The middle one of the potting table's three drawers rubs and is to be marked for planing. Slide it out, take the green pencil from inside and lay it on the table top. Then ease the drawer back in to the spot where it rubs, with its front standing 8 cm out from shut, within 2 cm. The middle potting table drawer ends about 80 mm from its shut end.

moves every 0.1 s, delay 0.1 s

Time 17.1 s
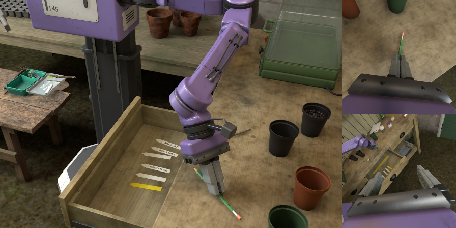C536 R387590446556558440418526449094e300548540 L526651378529583452415500448006e545580476

hold
hold
hold
hold
hold
L499496500
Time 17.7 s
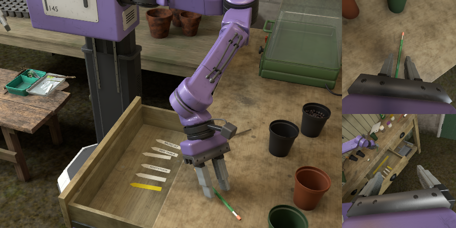C536 R387590446556558440418526449094e300548540 L526651378529583452415500448032e545580476

L497492502500499500500
L490486505500497500500
L481483510500495500500
L467483517500492499500
L455486524499490499500
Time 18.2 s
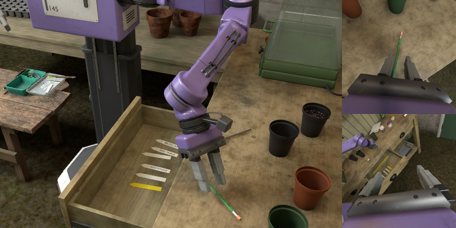C536 R387590446556558440418526449094e300548540 L523647380531583453416500445032e545579477

L445492529499488499500
L440497533499486499500
L437502535499485499500e477495468
L435505537499485498500
L435507537500485499500
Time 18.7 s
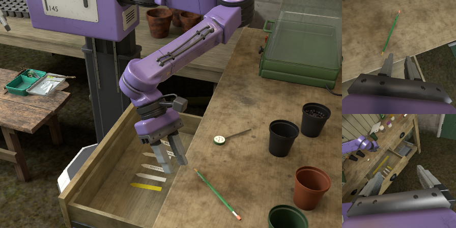C536 R387590446555558440418525449094e300548540 L501645391540582458427500432032e541577469

L435508537500485499500
L435509537500485499500
L435510537499485499500
L435511537499485499500
L435512537499485499500
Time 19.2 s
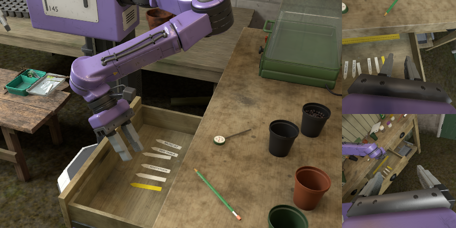C536 R387590446555558440418525449094e300548540 L475648406549580466443500418032e524575453

L435514536500485499500
L435516535500485499500
L436520533500486499500
L440526532499488499500
L448534527499491500500
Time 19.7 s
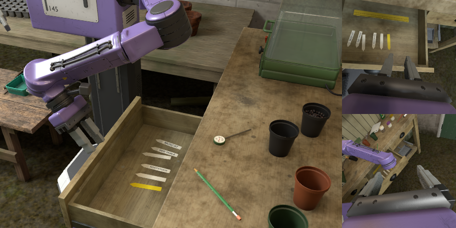C536 R387590446555558440418525449094e300548540 L449655419556579476461500408032e498579441

L459542521500494500500
L477547512500496500500
L495548503
L514540495
L527528490
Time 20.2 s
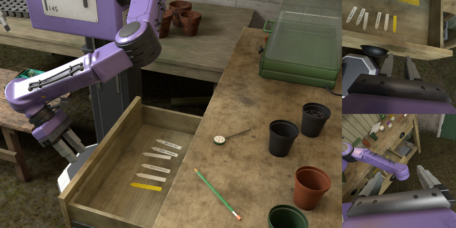C536 R386590446556558440418526449094e300548540 L436671425559578481468500405032e480591441

L538516487
L544507485
L553504482
L559504479
L562504478e553497510
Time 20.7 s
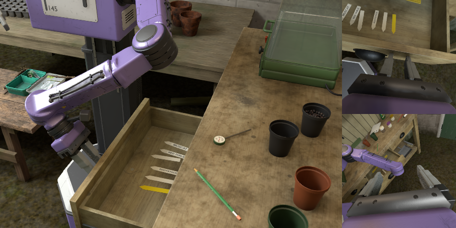C536 R386590446556558440418526449094e300548540 L450676421559578480468500405032e490594441

L563504478e551496512
R501500499 L563503479
L563503479
L562503479
L562503479
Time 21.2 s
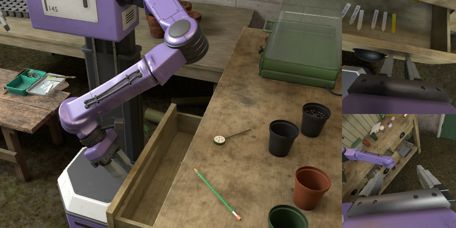C536 R386590446556558440418526448094e300549540 L471676413558579480468500405032e509591446

L559502480
L554502482
L544502485
L534502489
L523502493
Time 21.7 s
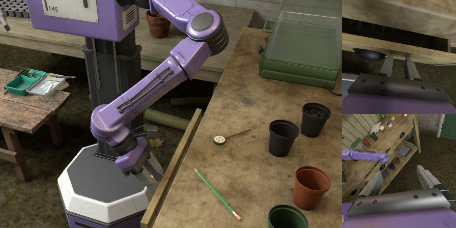C536 R386590446556558440418526448094e300549540 L494676406558579480468500405032e522589453

L515502495
hold
hold
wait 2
L498499501
L491495504
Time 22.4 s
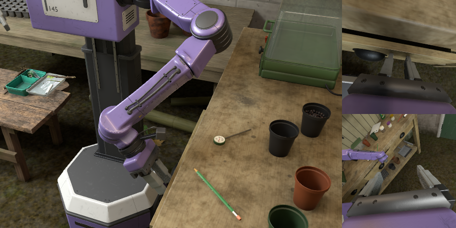C536 R386590446556558440418526449094e300549540 L497676405559579480468500405032e525588454

L479489508
L466482512
L456476515
L453474517500500500540
R500500500 L456476515500500500540
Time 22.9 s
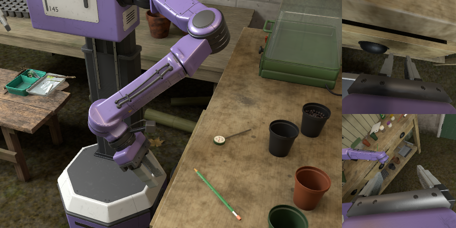C536 R387590446556558440418526449094e300549540 L489672408559579480468500405032e522587452

L464481513500500500540
L475487509500500500521
L485492505
hold
L497499501
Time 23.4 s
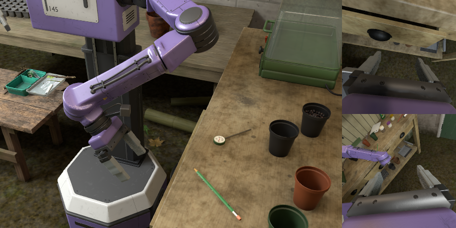C536 R387590446556558440418526449094e300548540 L475665412559578480468500405094e514584447

R500500500
hold
hold
hold
hold
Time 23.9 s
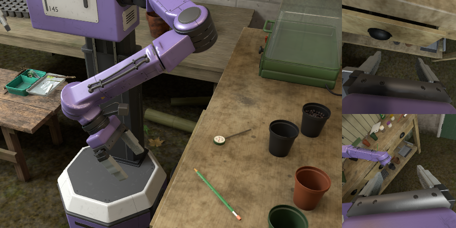C536 R387590446556558440418526449094e300548540 L475664412559579480468500405094e514584447

hold
hold
hold
hold
hold
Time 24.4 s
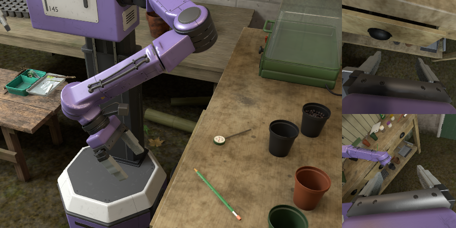C536 R387590446556558440418526449094e300549540 L475664412559579480468500405094e514584447

done
